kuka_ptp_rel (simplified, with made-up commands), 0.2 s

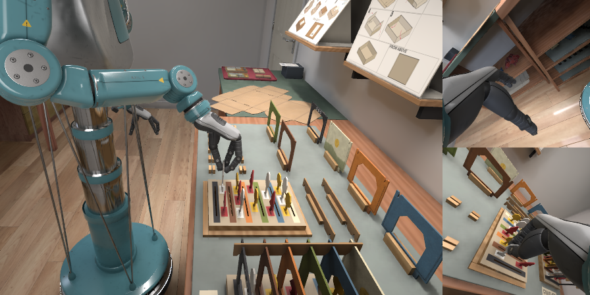R joints -9 33 -20 107 -12 -65 55, 364 -345 938, 1 -17 -99, 93 -36 7, 0, tips 14 37 125, 21 50 126, 4 55 125. L joints 15 36 -116 60 -49 -49 153, 144 310 718, -1 0 -100, -100 0 1, 96, tips 15 12 123, 21 -106 124, 4 -106 125. Torso joints 536. Base. Camera 211 -911 1317, 21 85 -49, 98 -21 5

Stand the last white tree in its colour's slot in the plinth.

R: PTP_REL {A1 -0.95, A2 2.25, A3 1.10, A4 -0.11, A5 4.21, A6 3.23, A7 1.22}
R: GRIP(0.0)
L: PTP_REL {A1 0.00, A2 -0.01, A3 0.00, A4 -0.07, A5 -0.04, A6 0.05, A7 0.07}
